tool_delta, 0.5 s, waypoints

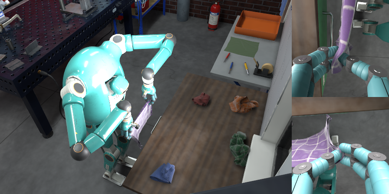R -149 1163 877, 1 100 0, -45 0 -89, 0, tips 0 -6 142, 12 6 145, -12 5 144. L -29 1163 1141, 0 100 0, -90 0 43, 0, tips 0 5 142, 12 -8 145, -12 -8 145. Base. Camera 2078, -3 70 71, 100 4 0

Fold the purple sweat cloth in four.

R507501544500500500500t500516491i500486493m500488493 L501492544500500500500t500485492i500515493m500515493
